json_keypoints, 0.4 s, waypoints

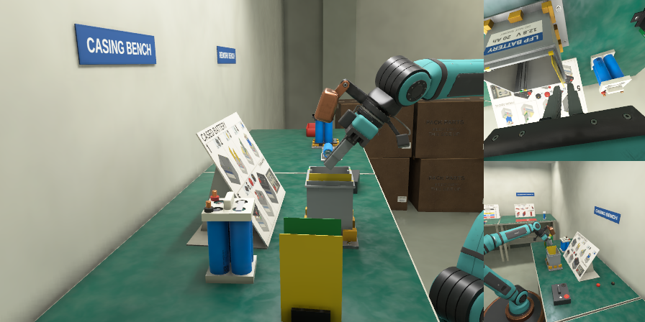R 396 168 190, 64 4 -77, -6 100 0, 12. Camera 350 1092 403, 25 -94 -22, -97 -25 -4
{"arm": {"points": [319.5, 162.5, 282.1, 397.2, 151.3, 189.9, 395.2, 183.8, 190.1]}}

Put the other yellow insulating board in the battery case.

{"arm": {"points": [330.4, 268.5, 305.3, 402.6, 274.1, 208.3, 398.5, 306.1, 212.5]}}
